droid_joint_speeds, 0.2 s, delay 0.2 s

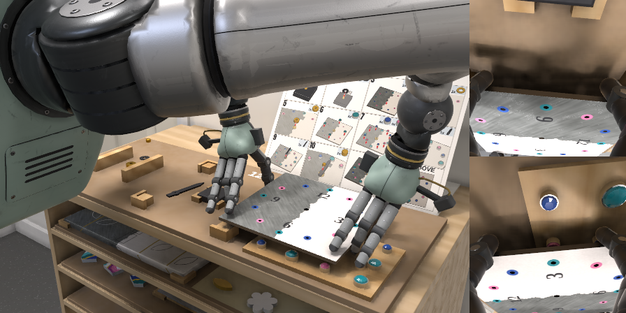R joints 110 63 -125 103 -61 16 -49, 499 -336 46, 1 26 -97, -100 2 0, 96, tips 0 -59 145, 23 96 135, 0 55 148, -23 97 134. L joints 97 8 -106 92 -59 7 -4, 497 -91 49, 0 -26 -97, 100 0 0, 106, tips 0 62 145, 23 -101 131, 0 -61 147, -23 -101 131. Torso joints 706. Base. Camera -210 -577 465, 75 56 -36, 59 -80 -1

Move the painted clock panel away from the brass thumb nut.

[-0.17, -0.01, 0.18, -0.06, -0.08, -0.05, -0.04, 0.13, 0.000, -0.006, 0.000, 0.000, 0.015, -0.013, 0.000, 0.011, -0.001, 0.000, 0.007, -0.006, -0.06, -0.01, -0.01, -0.09, 0.03, 0.08, -0.08, 0.12, 0.000, 0.000, 0.000, 0.000, 0.000, 0.000, 0.000, 0.000, 0.000, 0.000, 0.000, 0.000, -0.001, 0.000, 0.000, 0.00]
